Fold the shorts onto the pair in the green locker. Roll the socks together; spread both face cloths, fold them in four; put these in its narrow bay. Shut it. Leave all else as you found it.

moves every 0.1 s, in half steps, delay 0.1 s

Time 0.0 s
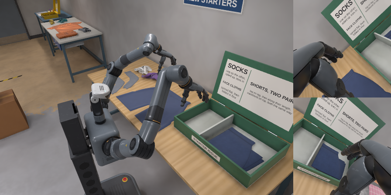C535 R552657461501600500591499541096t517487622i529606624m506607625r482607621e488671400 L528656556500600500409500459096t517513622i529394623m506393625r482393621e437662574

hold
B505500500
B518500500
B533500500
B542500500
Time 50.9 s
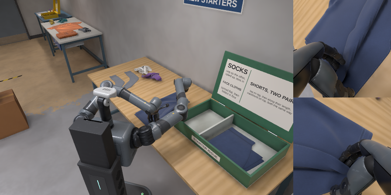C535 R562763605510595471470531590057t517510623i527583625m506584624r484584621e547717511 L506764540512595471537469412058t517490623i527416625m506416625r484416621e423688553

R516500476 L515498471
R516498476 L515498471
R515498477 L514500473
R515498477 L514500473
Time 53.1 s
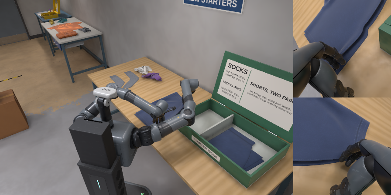C535 R571756590509595472471530591057t517510623i527583625m506584624r484584621e555714497 L514756526511595472536470412058t517490623i527416625m506416625r484416621e431686545

R494454502510512502500t500498500i500502500m500502500r500502500 L469442544510512502500t500502500i500498500m500498500r500498500
R496454501511516501500 L466440550511514504500
R498456501511518501500t500498500i500502500r500502500 L466444552512516505500t500502500
R499460498513520502500m500501500 L464456557511518504500i500499500m500499500r500499500
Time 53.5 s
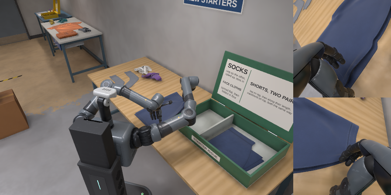C535 R570747591505597478481523595061t517508623i527585625m506586624r484586621e556711493 L507745535507597478528477407061t517492623i527415625m506414625r484414621e423681549

R496464498510520502500 L462468561511522504500
R493470495508522501500 L465478567510524502500
R489474493507524499500 L472484569508528501500
R485476489507526499500 L477488572507530499500e445500525
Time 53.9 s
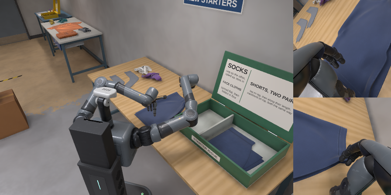C535 R569740590501599485496515599062t517507623i527586625m506586624r484586621e558709488 L500738549503599485512485402063t517493623i527414625m506414625r484414621e411679555

R481478487506526500500 L481490574507528499500
R480480486504524499500 L484490577506528500500
R477482485504524499500t500499500i500501500m500501500r500501500 L488492578506528500500t500501500i500499500m500499500r500499500
R473484484506524500500 L493494579507528499500
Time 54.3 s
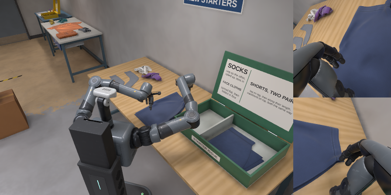C535 R565735588500599489515511598062t517507623i527586625m506586624r484587621e559707481 L496736565500599489490489401063t517493623i527414625m506414625r484414621e401681560

R473486481506524500500 L497494574506528498500
R473488481506526498500 L500494568506530498500e472512513
R473492481504526499500 L502496564507530499500
R469498479504526499500 L505500561507528499500
